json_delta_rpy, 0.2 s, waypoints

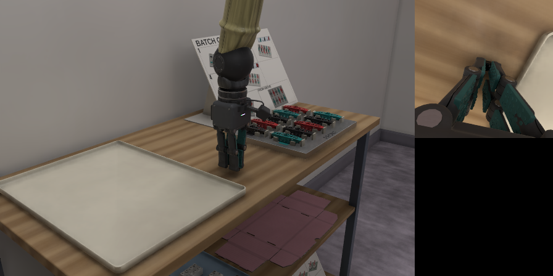R 596 -191 33, 1 0 -100, 5 100 0, 9. Base. Camera 157 535 411, 53 -77 -35, -82 -57 -1

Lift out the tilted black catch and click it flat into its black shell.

{"arm": {"position": {"x": -2.9, "y": -16.8, "z": 29.8}, "rotation": {"roll": 0.0, "pitch": 0.1, "yaw": 0.0}, "grip": 0.00}}
